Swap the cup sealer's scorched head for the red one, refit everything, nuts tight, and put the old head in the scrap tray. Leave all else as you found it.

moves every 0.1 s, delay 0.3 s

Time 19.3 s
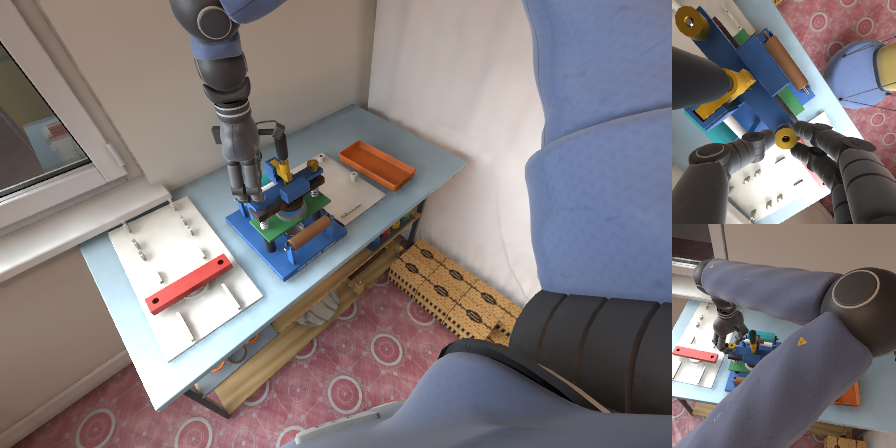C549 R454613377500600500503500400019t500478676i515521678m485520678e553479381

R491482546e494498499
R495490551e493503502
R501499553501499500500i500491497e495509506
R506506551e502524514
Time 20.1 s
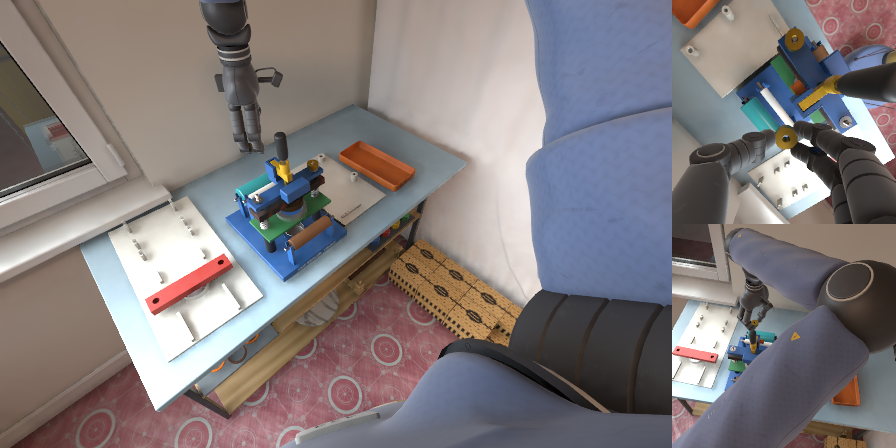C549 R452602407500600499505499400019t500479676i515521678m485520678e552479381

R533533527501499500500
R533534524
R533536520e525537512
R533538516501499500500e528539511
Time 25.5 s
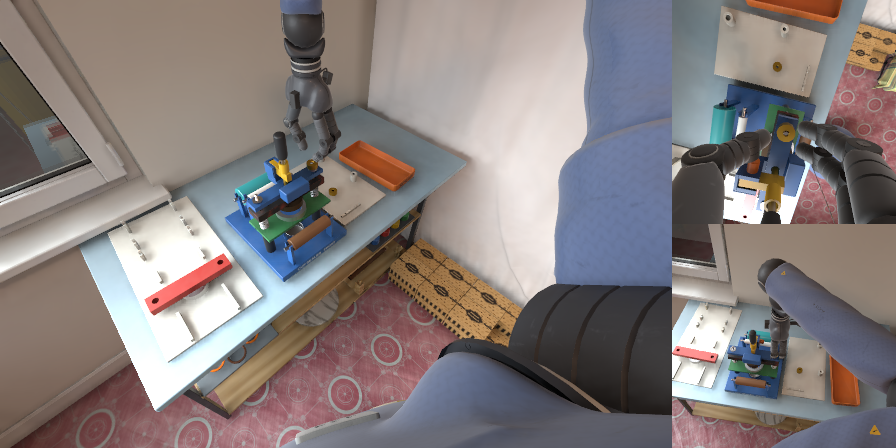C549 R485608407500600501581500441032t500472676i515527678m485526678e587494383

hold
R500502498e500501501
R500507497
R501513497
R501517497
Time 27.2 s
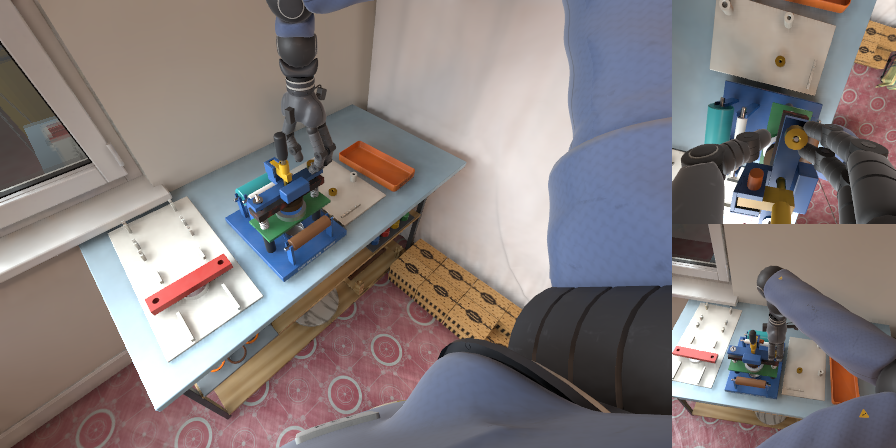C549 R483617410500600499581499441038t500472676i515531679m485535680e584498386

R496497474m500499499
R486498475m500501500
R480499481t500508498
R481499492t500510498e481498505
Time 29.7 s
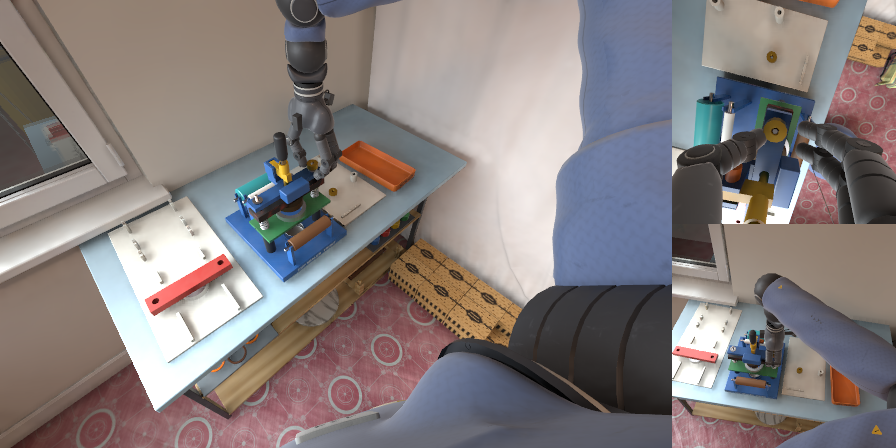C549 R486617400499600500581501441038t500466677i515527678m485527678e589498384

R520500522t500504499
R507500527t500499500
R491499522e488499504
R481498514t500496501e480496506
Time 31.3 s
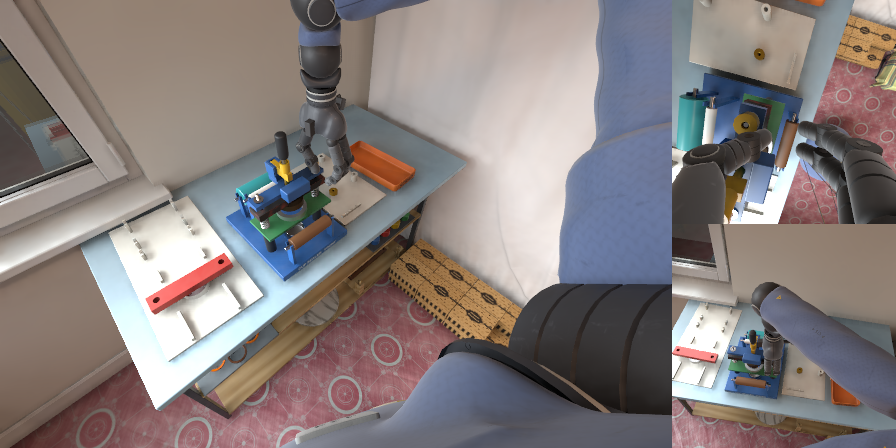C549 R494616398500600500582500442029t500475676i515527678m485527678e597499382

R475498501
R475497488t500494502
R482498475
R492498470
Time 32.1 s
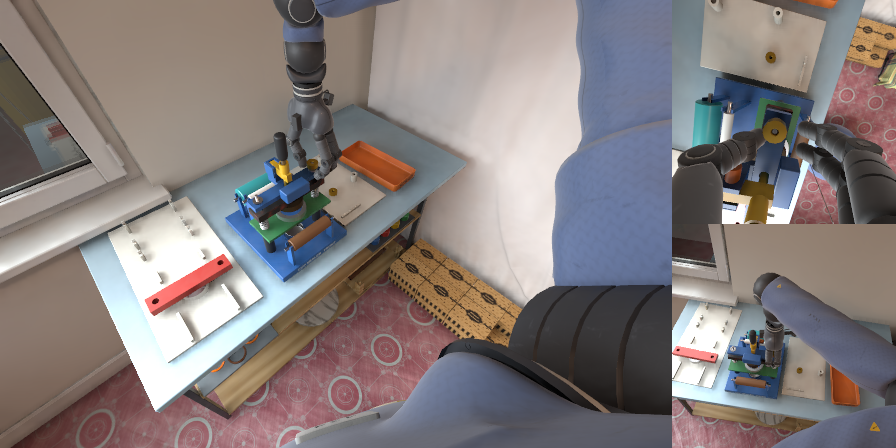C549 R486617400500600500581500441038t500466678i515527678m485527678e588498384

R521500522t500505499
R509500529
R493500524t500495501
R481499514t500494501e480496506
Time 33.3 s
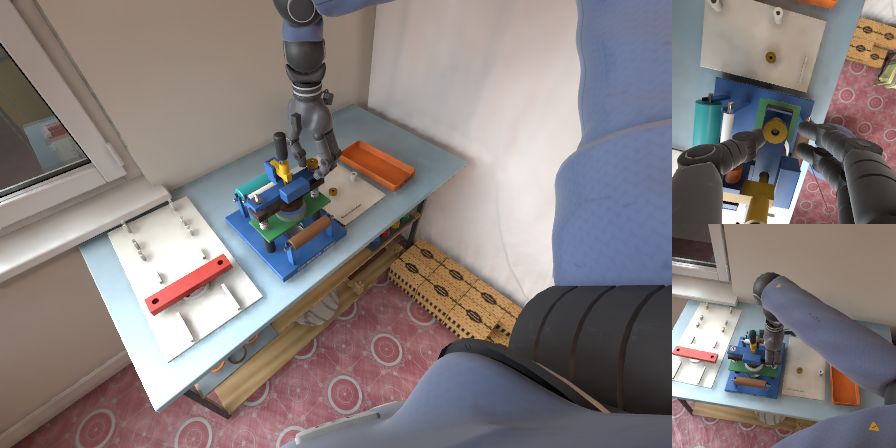C549 R486617400500600500581500441038t500466678i515527678m485527678e588498384

R522499522t500505499
R508501529
R492501525t500495501
R481499515t500494501
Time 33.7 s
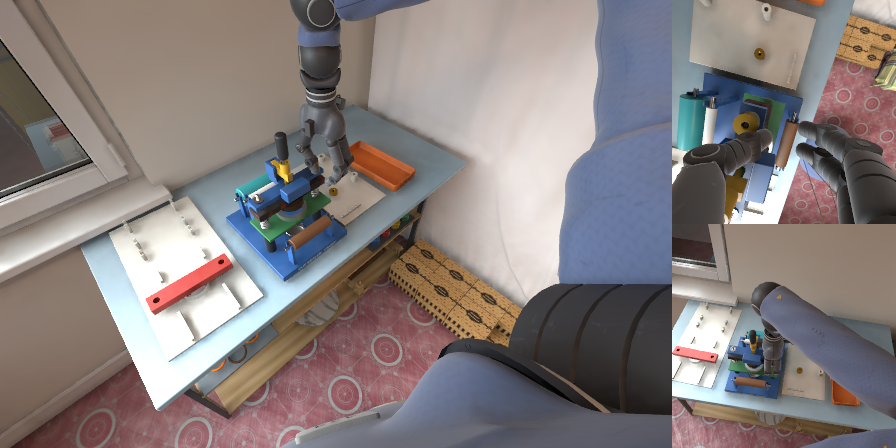C549 R494616397500600500582500442028t500476676i515527678m485527678e597499382

R476497500t500494501
R476497488t500494501e481496505
R482498476t500497501
R492498470
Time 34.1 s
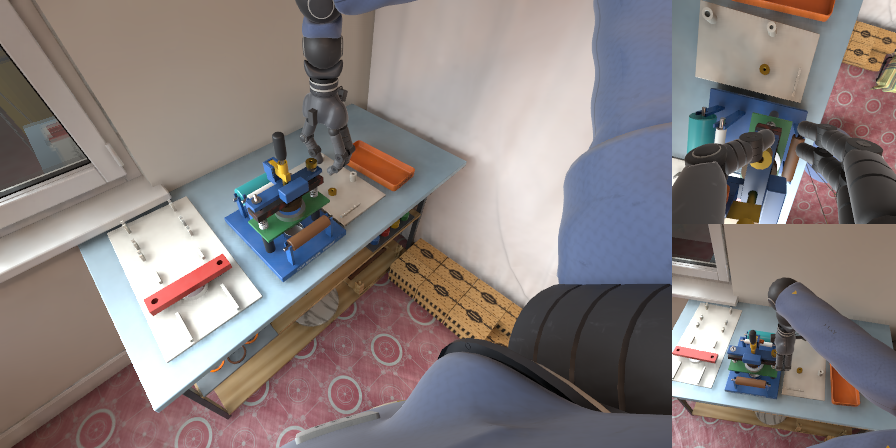C549 R492617407500600499581499441028t500476676i515527678m485527678e593499383

R506498474t500504499
R518499482t500505499
R525499495t500505499
R527499508e526505493
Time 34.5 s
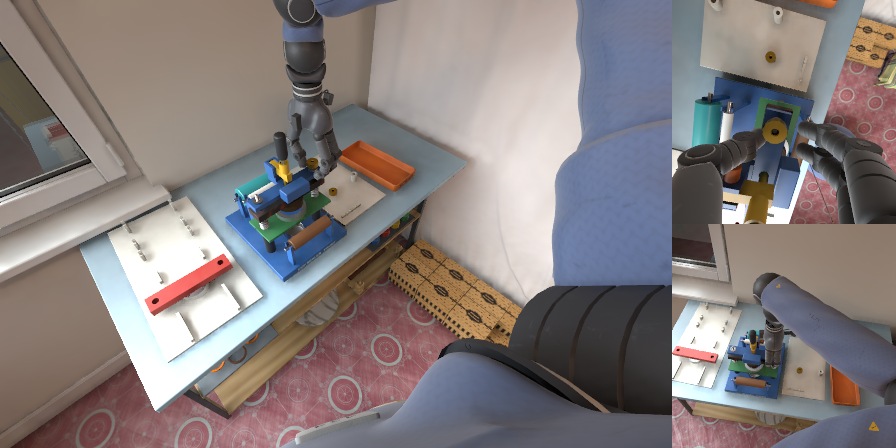C549 R486617400501600500581500441038t500467678i515527678m485527678e588498384

R520500521t500502500e518503495
R507500528t500496501
R492500524t500494501
R481499515t500493502
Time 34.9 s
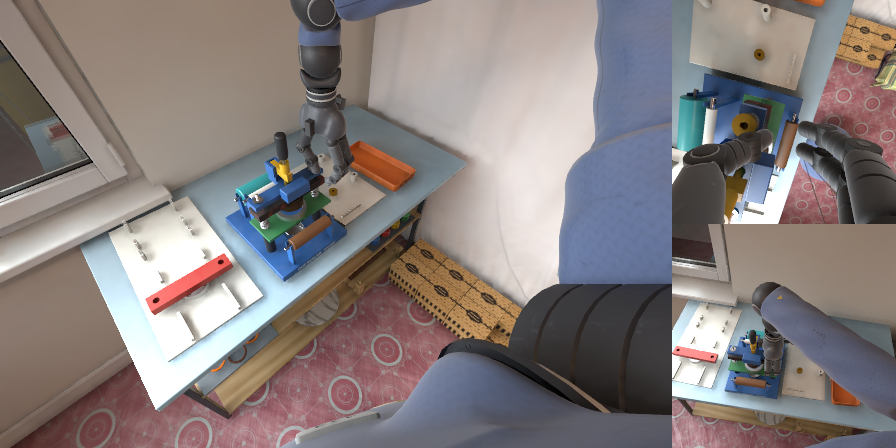C549 R494617398500600500581500442028t500477675i515527678m485527678e597499383

R476498500t500495501
R476498488t500496501
R484498477
R494499472t500502500e498498500
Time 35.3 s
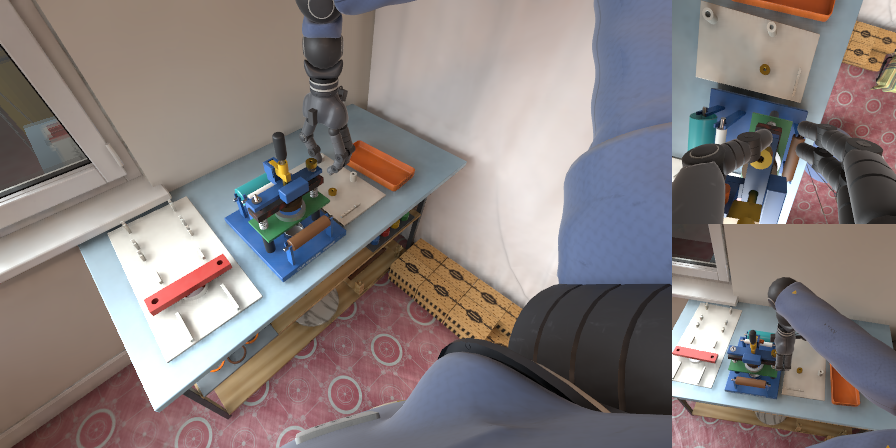C549 R492617407500600499581499441031t500473676i515527678m485527678e593499383

R507499475t500504499
R517499482t500505499
R525499495t500506499
R527499508t500505499
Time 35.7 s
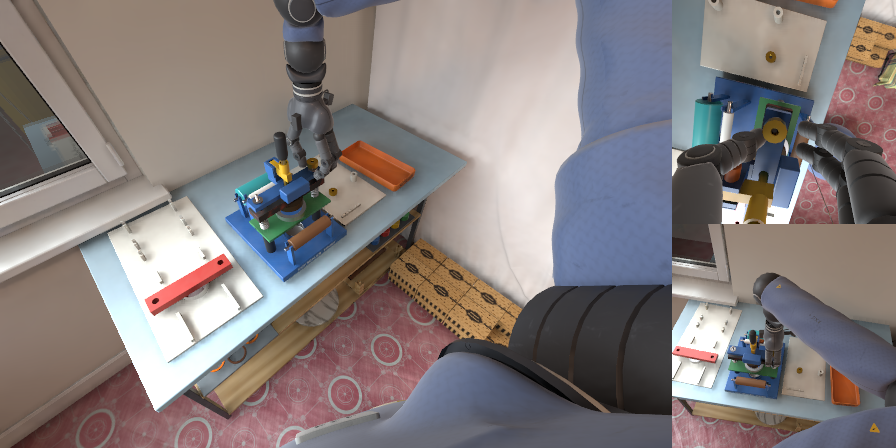C549 R486617400500600500581500441038t500466678i515527678m485527678e588498384

R520500521t500502500
R508500528t500496501e504504500
R492500524t500494502e490499504
R481498515t500493502
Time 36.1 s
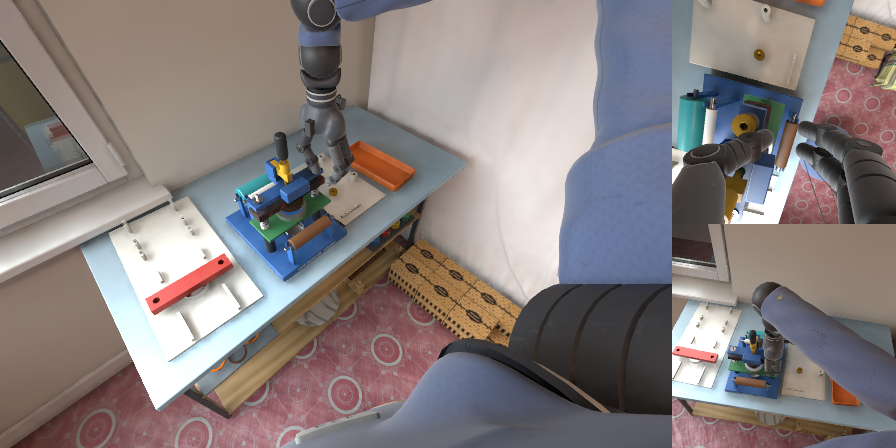C549 R494617398500600500581500442027t500477675i515527678m485527678e597500383

R476498500t500495501
R476497490t500497501
R482496492
R489494499t500502500
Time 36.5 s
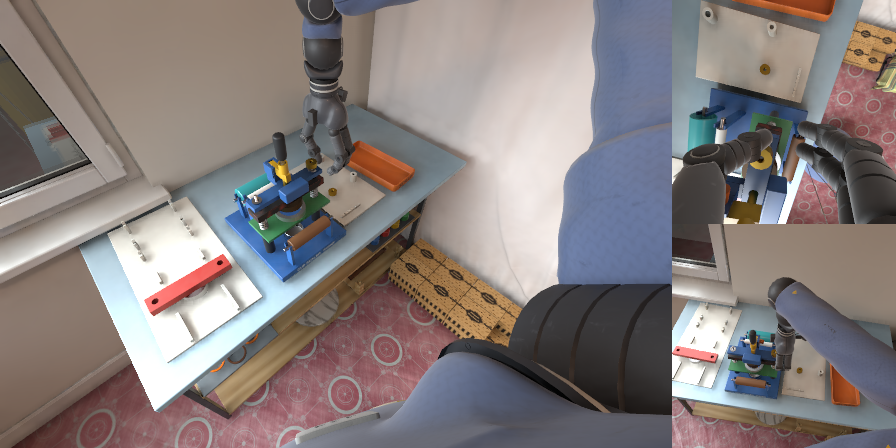C549 R492617407500600499581499441031t500473677i515527678m485527678e593500383

R495495502t500502499
Rt500502499
hold
hold
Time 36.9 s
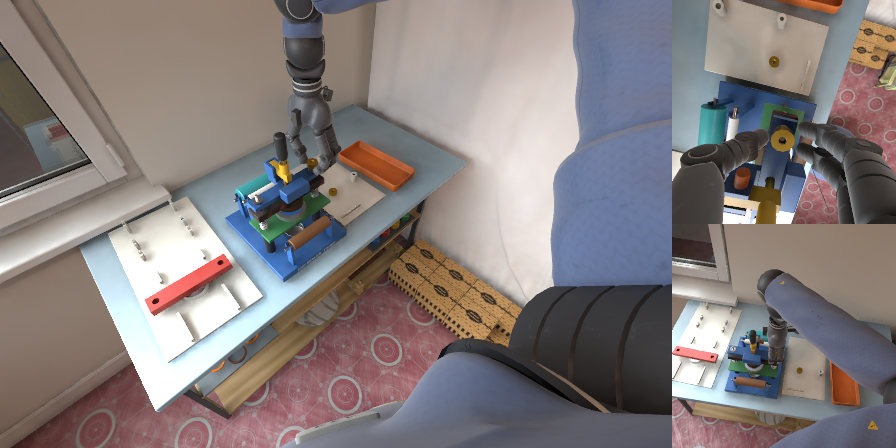C549 R485616406500600500581500441035t500469677i515527678m485527678e586498385

Rt500504500i500496500m500496500
Rt500505500
Rt500505500i500495500m500495500
Rt500505500i500495500m500496500
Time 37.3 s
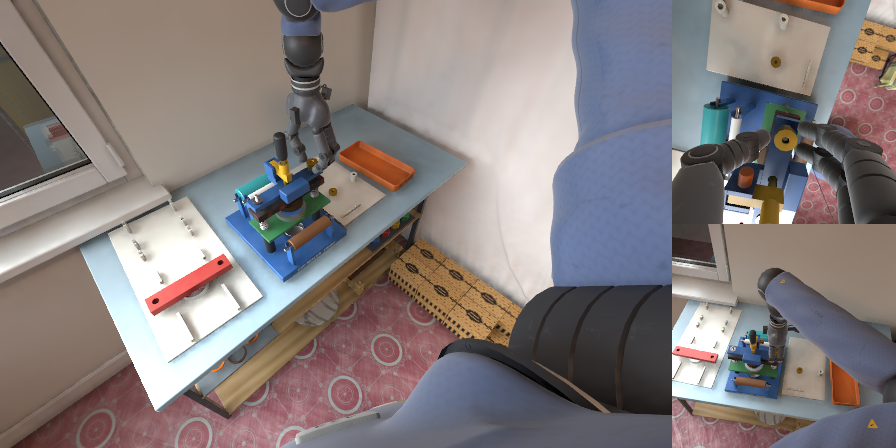C549 R484616406500600500581500441033t500471677i515527678m485527678e586498385

Rt500505500i500495500m500496500
Rt500499500i500499500m500495500
Rt500503499i500498499m500498499
Rt500507497i500495498m500496498
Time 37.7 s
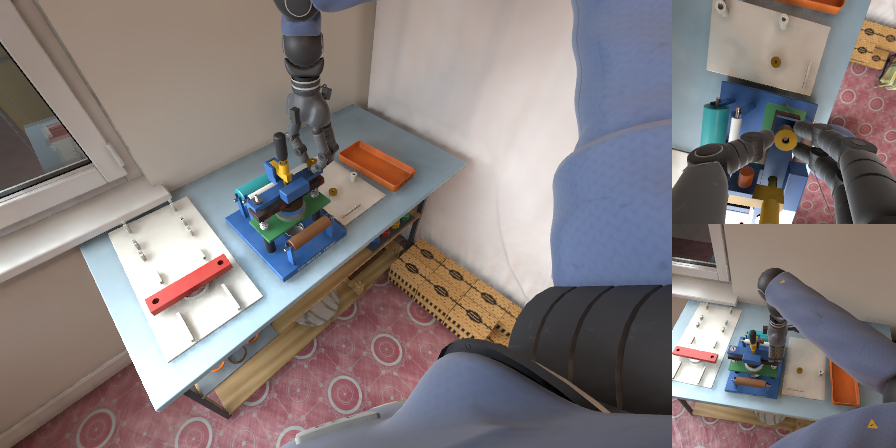C549 R484616406500600500581500441022t500477677i515521678m485522678e586498385

Rt500510497i500495498m500496498
Rt500507498i500496499
Rt500507498
Ri500495499m500495499
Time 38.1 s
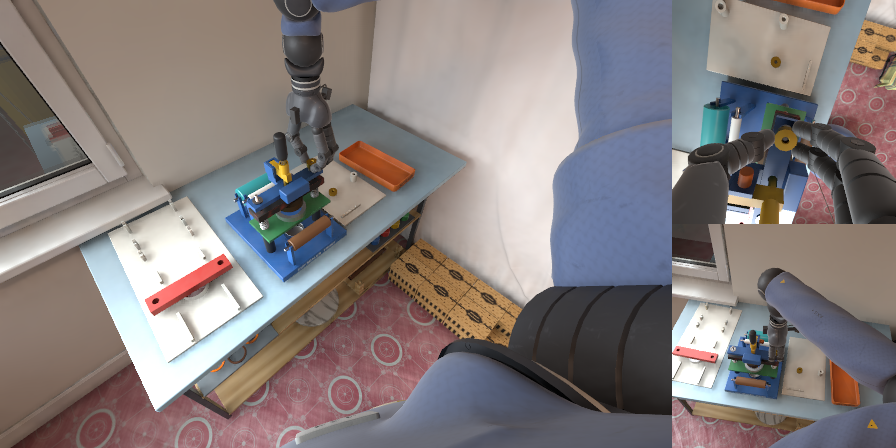C549 R485616406500600500581500441020t500478676i515520678m485521678e586498385

hold
Ri500495498
R500493498m500494498
R500487499t500508497
R501482500e503491495
R504480502500499500500
R514485508500498500500t500508497i500494498m500493498
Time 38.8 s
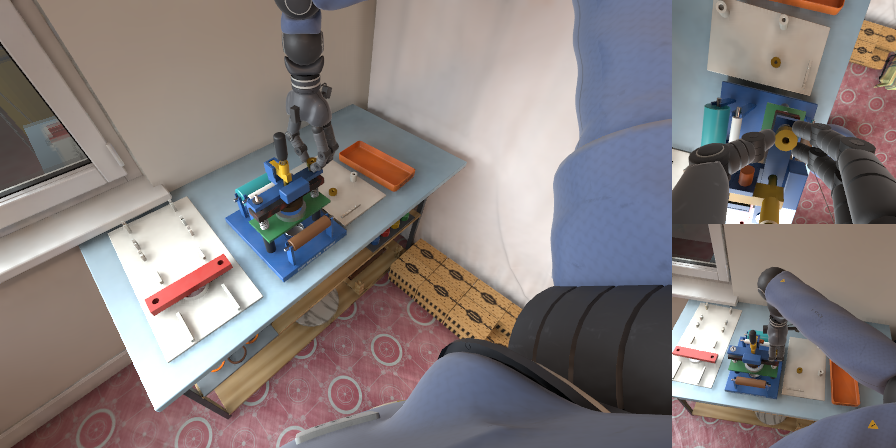C549 R485614406500600500581500441019t500478676i515520678m485521678e586498385

R525495515500497500500t500509497
R532511520500497500500
R535524522500497500500e524518499
R534532521501497500500e522519499
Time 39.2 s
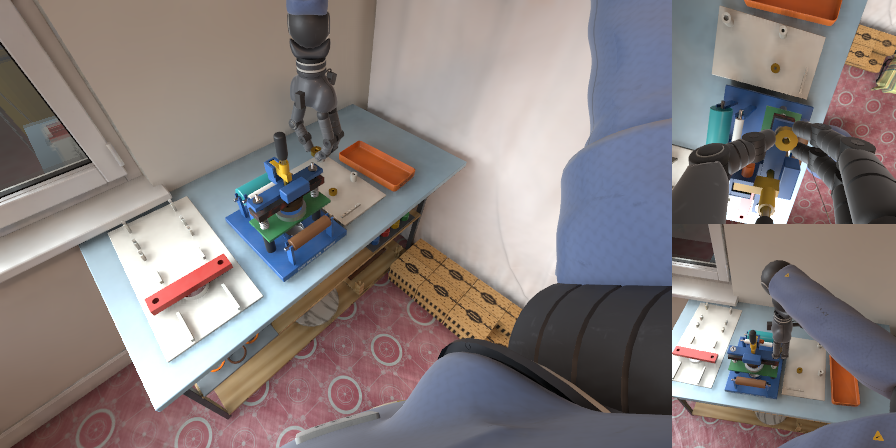C549 R488608409500600500582500442019t500479676i515520678m485521678e590494383

R531535519501497500500
R530538517501497499500
R530540517501498500500
R528541516501498500500
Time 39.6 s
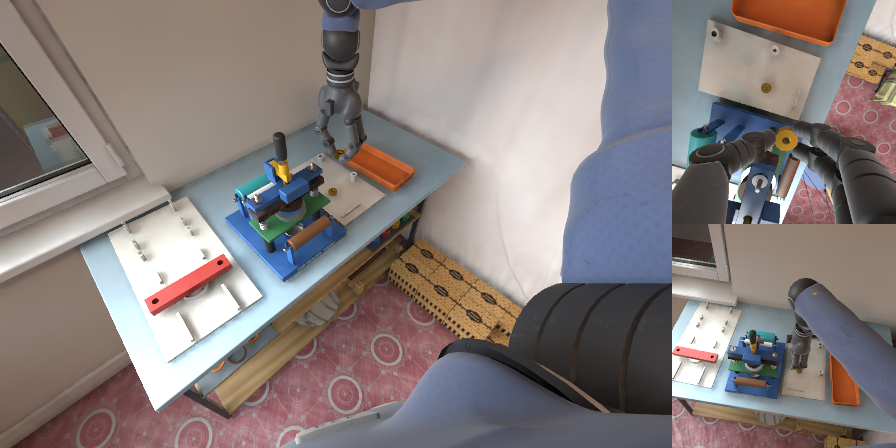C549 R504619419500600500584500446019t500479676i515520678m485521678e600501381

R527542515501498500500e511523502
R526543515501498500500e509522502
R523543514501497500500e507523503
R520545511501497500500e505525504
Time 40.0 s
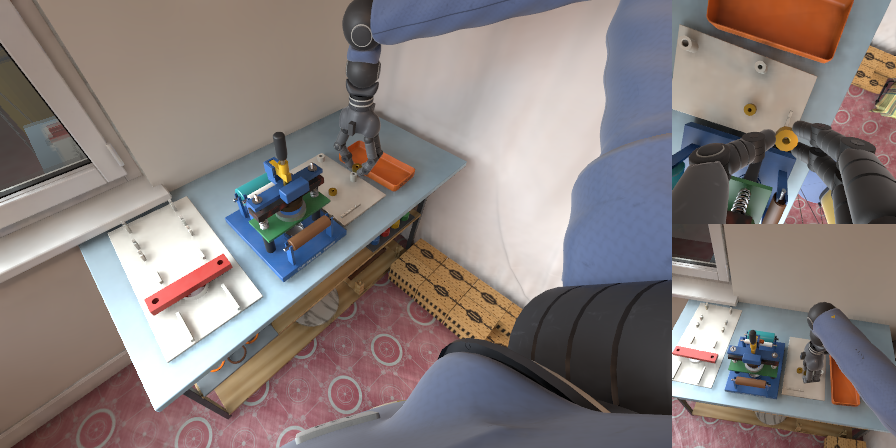C549 R516638427500600499586500450019t500479676i515520678m485521678e607511382

R516543509501498500500
R510535505e504528504
R504525502e505528503
R501517499e504523502
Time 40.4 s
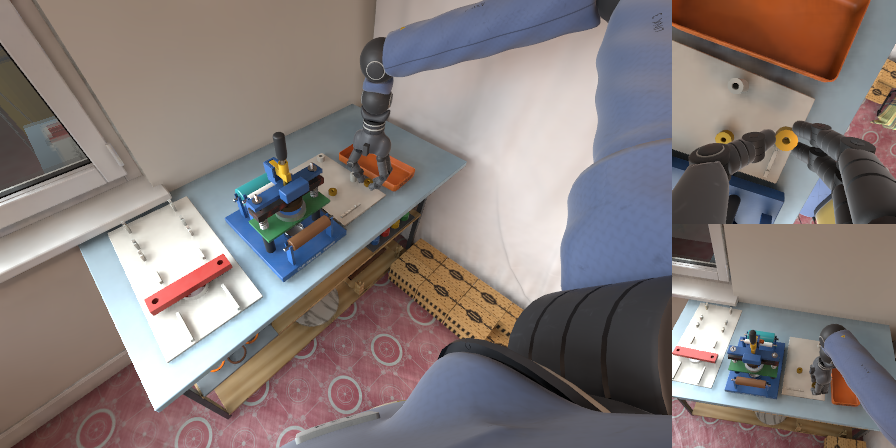C549 R526658433500600499588500453019t500479676i515520678m485521678e609520383

R500510499e504519501
R499505499e502514501
R500503499e501512501
hold
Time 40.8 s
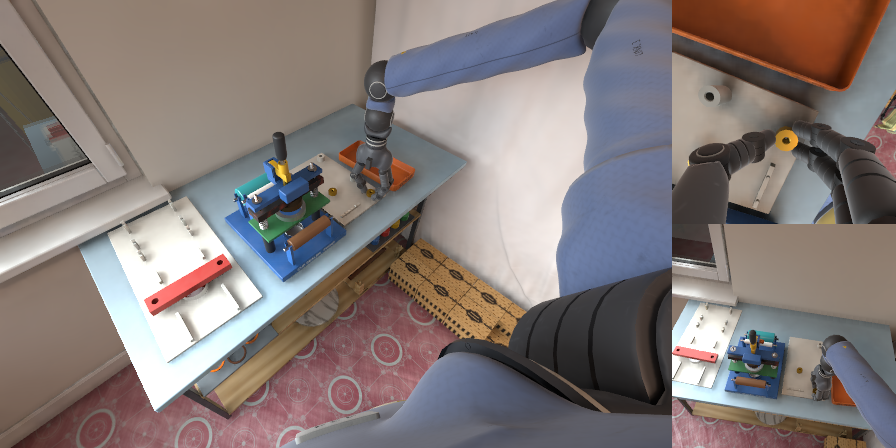C549 R528669434500600500589500454019t500479676i515520678m485521678e611531384

hold
hold
R500498499
hold
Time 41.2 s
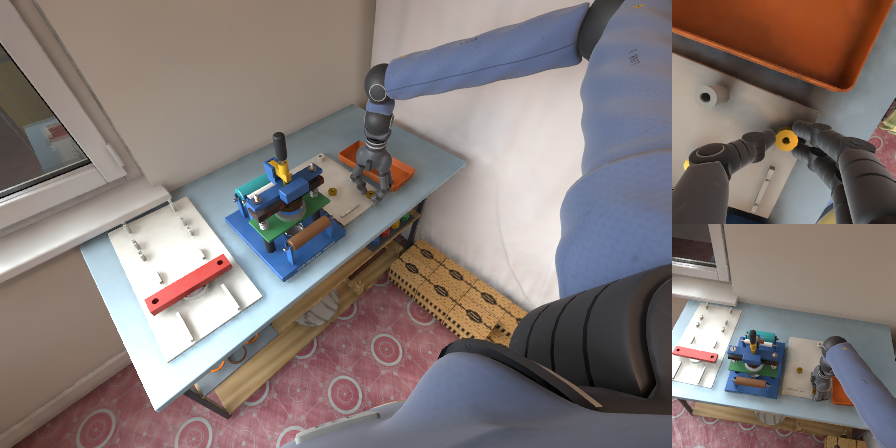C549 R529670434500600500589500453019t500479676i515520678m485521678e612535385

hold
Rm500492497
R499499499t500505498i500496499m500495498
Rt500501500i500499500m500499500
Rt500499500i500501500m500501500
Rt500498500i500503500m500503500
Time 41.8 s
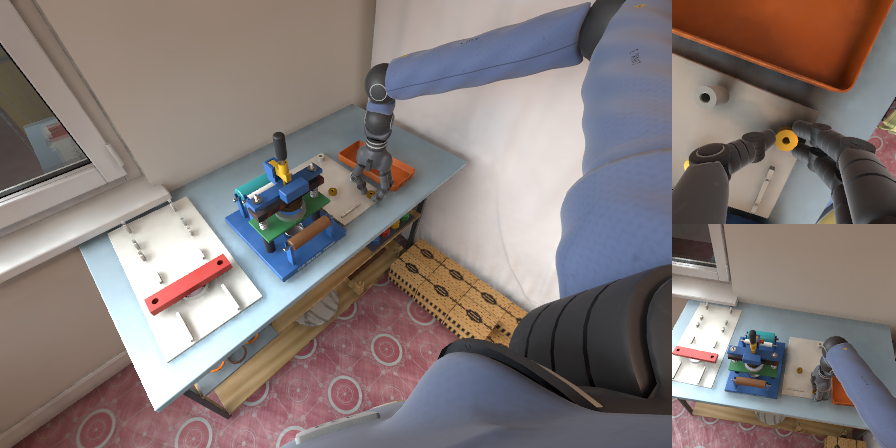C549 R529670434500600500589500453019t500479676i515520678m485521678e612535384

Rt500496500i500504500m500504500
Rt500493500i500507500m500507500
Rt500483500i500517500m500517500
Rt500472500i500528500m500527500
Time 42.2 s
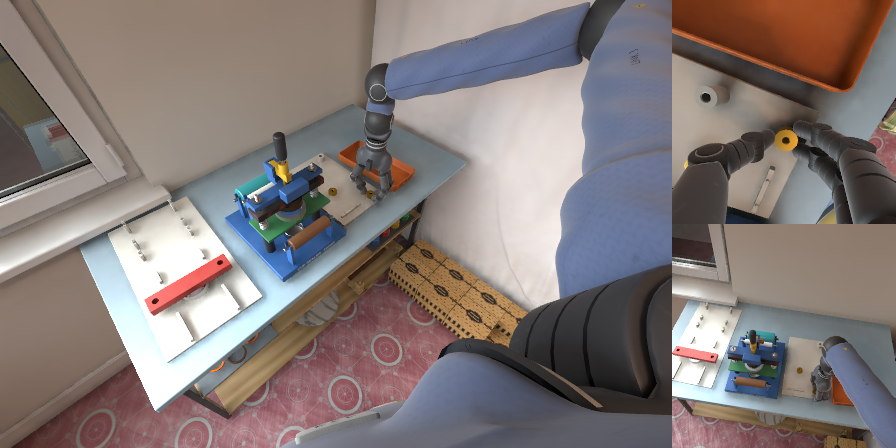C549 R529670434500600500589500453022t500477676i515521678m485522678e612535384

Rt500464498i500537498m500536498
Rt500473499i500543496m500535498
Rt500479500i500537496m500524499
Rt500488501i500514500m500512501
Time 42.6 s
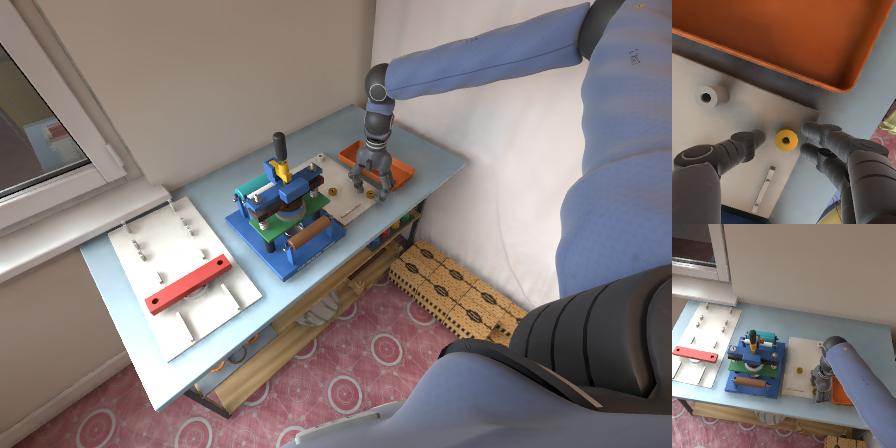C549 R528670434500600500589500453054t500460676i515536677m485537678e612535384

Ri500499503
Ri500493503m500500501
Ri500495502
hold
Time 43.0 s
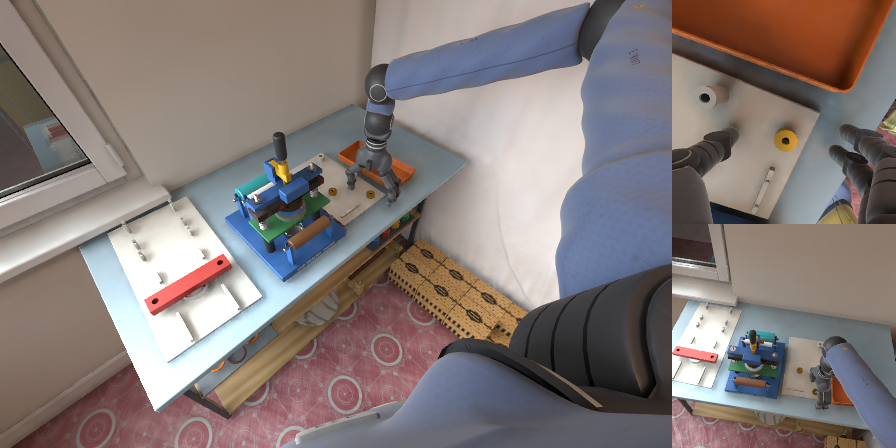C549 R529670434500600500589500453124t500429676i515580675m485572677e612535384

hold
hold
R499496498
R499490498
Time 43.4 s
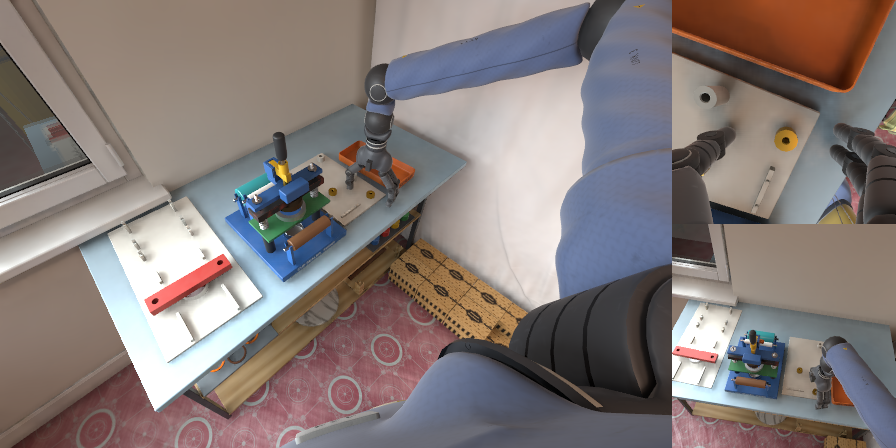C549 R529670434500600500589500453123t500427676i515573678m485572678e612535384

R499481498
R498469497499501501500
R494460495497502502500
R485454491495504504500e501485497
R477453487493506504500e497484499
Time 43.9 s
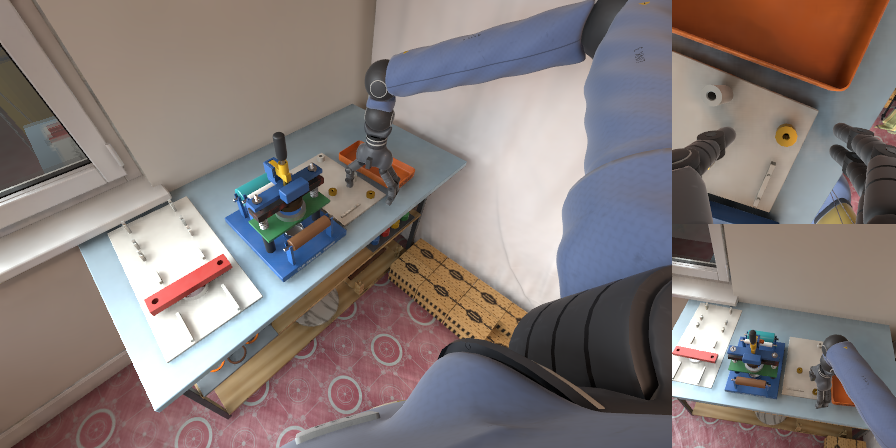C549 R528666434500600500589500453123t500426676i515572678m485572678e613533383

R471455484492506504500e494487501
R467459482492506505500e492490502
R465462480493506505500e491492503
R463463478493506505500e492493503
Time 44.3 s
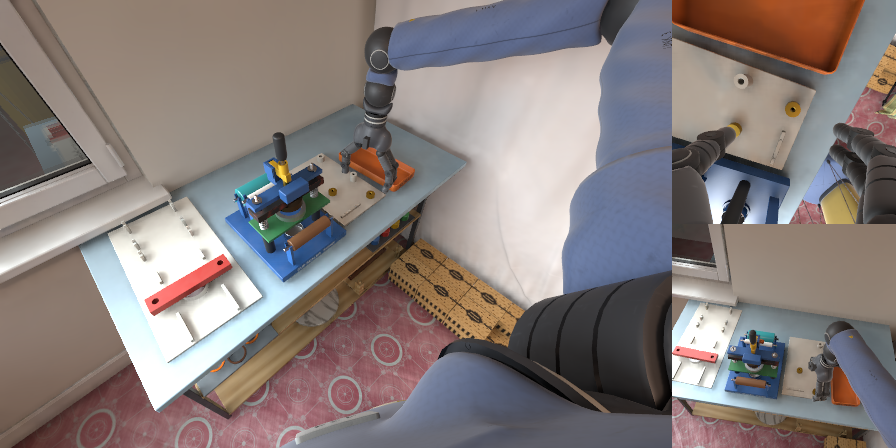C549 R522649430495600494586502448123t500426676i515572678m485572678e614527382

R462465477492506505500e490493504
R462466477492505505500e490495504
R462467476493505505500e492495503
R462469475493506506500
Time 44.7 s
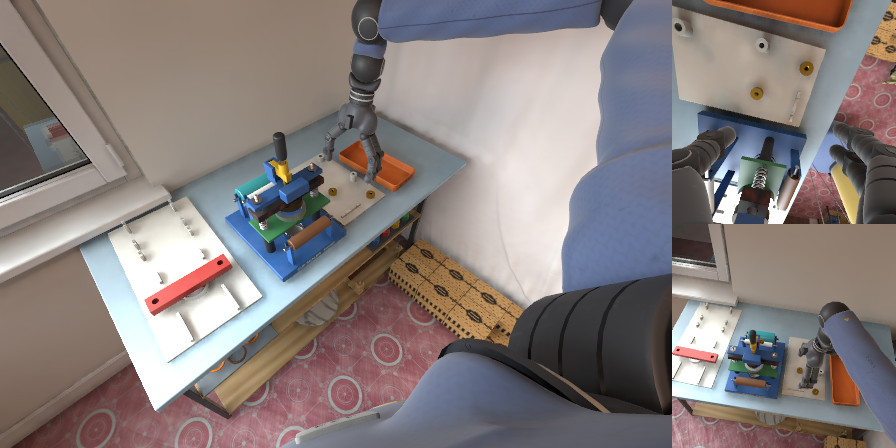C549 R508632422486598485580502440123t500426676i515572678m485572678e611522382

R462469472493506506500
R465472471493505505500
R467475470494505505500
R471480473495504504500e495500502
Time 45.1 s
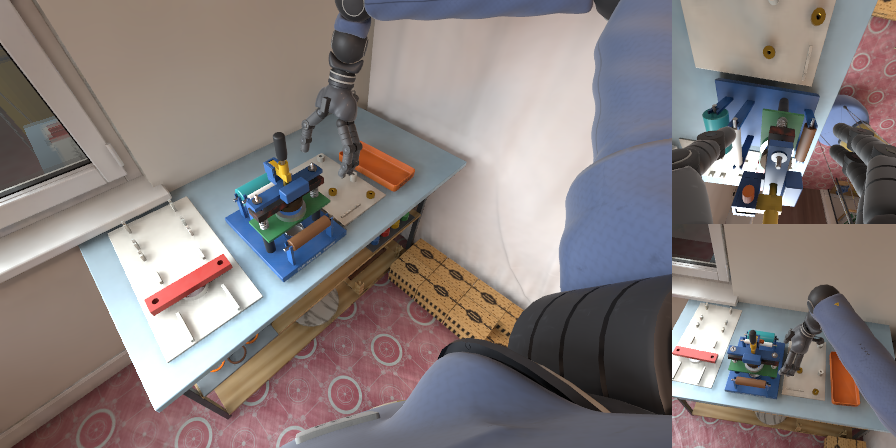C549 R491618412477595477574502433123t500426676i515572678m485572678e608519384

R481486480
R489492487
R495497493
hold
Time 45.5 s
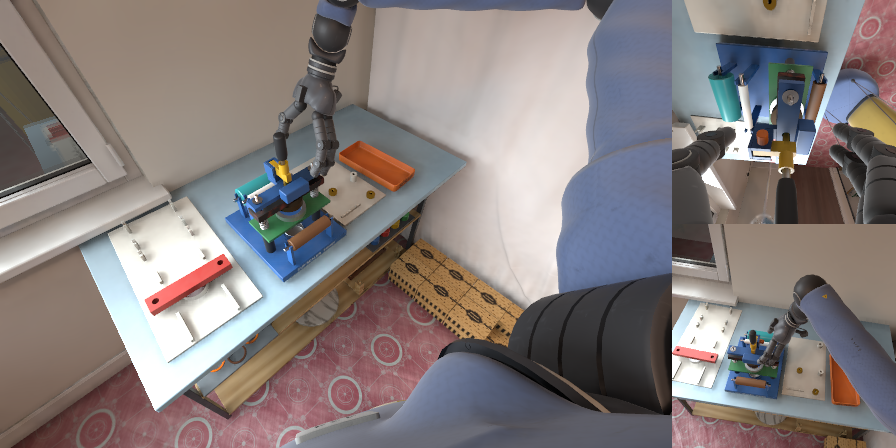C549 R477608400470591472569501428123t500426676i515572678m485572678e605519385

R500499499
hold
R499500498i500499500m500499500
R497504497t500503501i500497501m500496501
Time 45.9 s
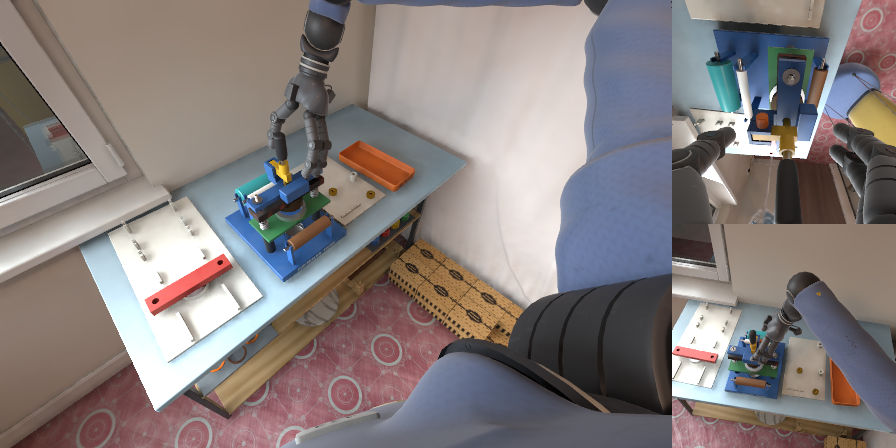C549 R474606397469591471569500428123t500426676i515572678m485572678e604518385

R495510495t500501500i500499500m500499500
R494515493t500504501i500497501m500497501
R493519492499500500500t500500499i500499500m500499500
R492520492t500501500i500499500
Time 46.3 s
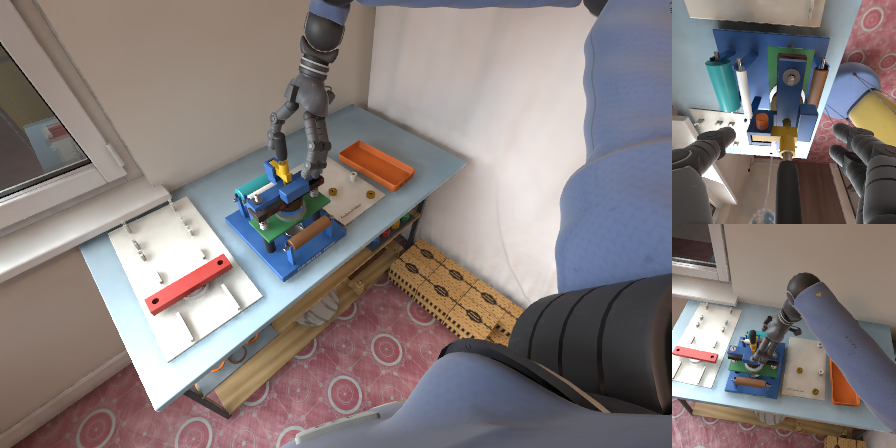C549 R473607397469591471569500428122t500427677i515571678m485571678e604519385

R493518493
R494514493t500502501i500499500m500499500
R496509495t500501500i500500499m500500499
Rt500503500i500499500m500498500
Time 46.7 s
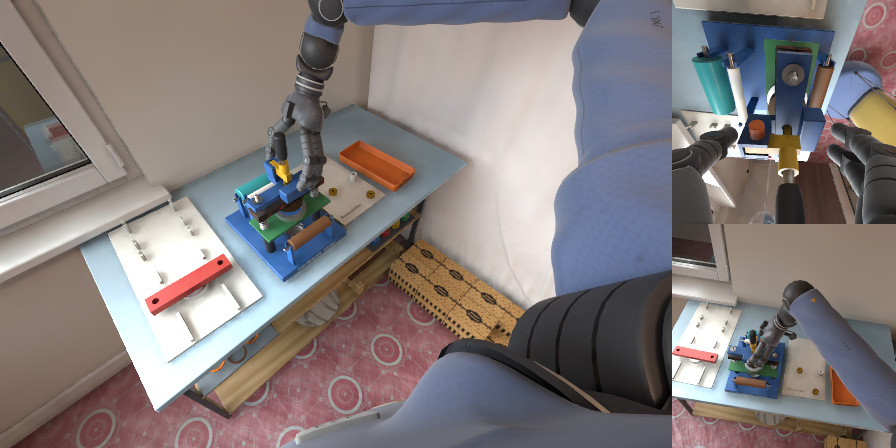C549 R471615395469590470569500428118t500429677i515569679m485569679e601523387

Rt500499500i500500499m500501500
Rm500501500
hold
hold
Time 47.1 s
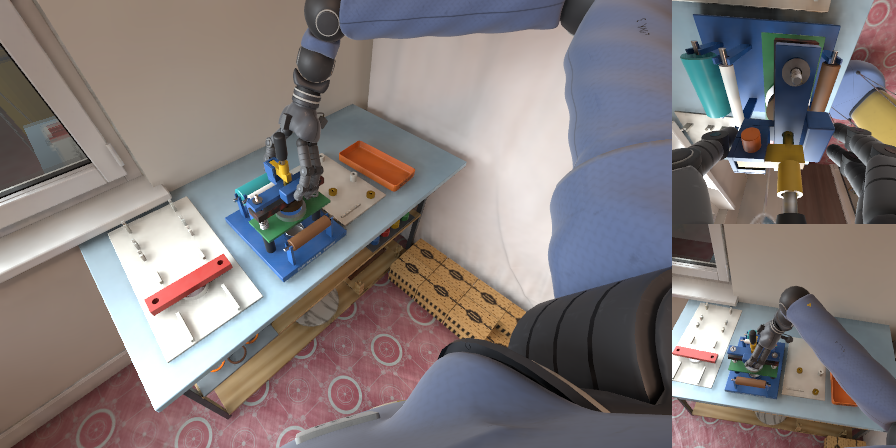C549 R469620393469590470569500428116t500430677i515569678m485568678e600525388

Ri500500501
Rt500503500i500496501m500498500
Rt500505499i500494500m500495500
Ri500495500
Rt500503500i500495500m500495500
Rt500502500i500495500m500495500
Rt500497500i500495500m500495500
